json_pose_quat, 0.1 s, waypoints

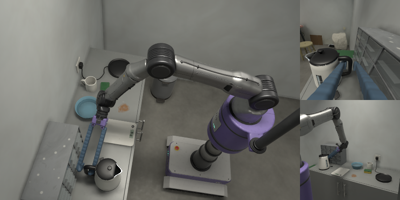R 872 397 128, 13 80 -59, 99 -16 0, 38. Camera 650 759 1549, -5 -52 -85, -99 -11 13
{"arm": {"position": [0.872, 0.397, 0.128], "rotation": [0.293, -0.680, -0.578, -0.344], "gripper": 0.038}}

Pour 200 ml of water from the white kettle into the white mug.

{"arm": {"position": [0.872, 0.397, 0.134], "rotation": [0.290, -0.684, -0.574, -0.344], "gripper": 0.028}}
